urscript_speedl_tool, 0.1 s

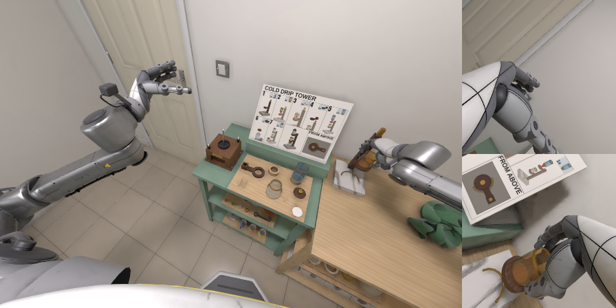R 608 557 473, 23 95 20, -10 -18 98, 60, tips 12 12 134, 26 89 136, 7 89 136, -11 44 68. L -151 207 480, 86 -1 50, 50 14 -86, 104, tips 9 10 133, 25 -112 135, 7 -113 135, -11 -113 131. Base. Camera 750, 0 75 66, 100 0 0

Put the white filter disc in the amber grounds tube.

speedl(in_tool([-0.016, 0.016, -0.082, 0.00, 0.00, 0.00]), a=5) # right
rq_move(108) # right
set_thumb([0.000, 0.000, 0.000]) # right
set_index([0.000, 0.000, 0.000]) # right
set_middle([0.000, 0.000, 0.000]) # right
set_ring([0.000, 0.000, 0.000]) # right
speedl(in_tool([0.000, 0.000, 0.000, 0.00, 0.00, 0.00]), a=5) # left
rq_move(0) # left
set_thumb([0.000, 0.000, 0.000]) # left
set_index([0.000, 0.000, 0.000]) # left
set_middle([0.000, 0.000, 0.000]) # left
set_ring([0.000, 0.000, 0.000]) # left
set_base([0.000, 0.000, 0.00])
